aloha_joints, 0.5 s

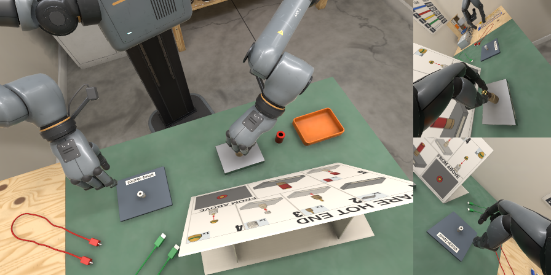R joints 7 120 -10 123 -96 42 -131, 482 -301 148, 5 -1 -100, 100 -8 5, 20, tips 17 21 124, 26 71 125, 6 44 75, -13 40 67. L joints 70 55 -66 102 103 -53 -27, 564 23 88, -1 -4 -100, -14 99 -4, 0, tips 16 -35 123, 24 -57 125, 6 -44 66, -13 -41 58. Torso joints 622. Base. Camera 782 -133 653, -45 14 -88, 50 86 -11
[1.220, 0.962, -1.154, 1.787, 1.793, -0.928, -0.471, 0.00, 0.016, -0.035, 0.123, 0.024, -0.057, 0.125, 0.006, -0.044, 0.066, -0.013, -0.041, 0.058, 0.129, 2.093, -0.179, 2.152, -1.680, 0.727, -2.283, 0.21, 0.017, 0.021, 0.124, 0.026, 0.071, 0.125, 0.006, 0.044, 0.075, -0.013, 0.040, 0.067, 0.622, 0.000, 0.000, 0.000]

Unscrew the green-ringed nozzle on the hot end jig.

[1.141, 1.030, -1.259, 2.098, 0.853, -0.961, 0.917, 0.00, 0.019, -0.047, 0.119, 0.023, -0.043, 0.119, 0.006, -0.045, 0.064, -0.013, -0.042, 0.057, 0.127, 2.094, -0.178, 2.155, -1.686, 0.726, -2.276, 0.21, 0.017, 0.021, 0.124, 0.026, 0.071, 0.125, 0.006, 0.044, 0.075, -0.013, 0.040, 0.067, 0.623, 0.000, 0.000, 0.000]
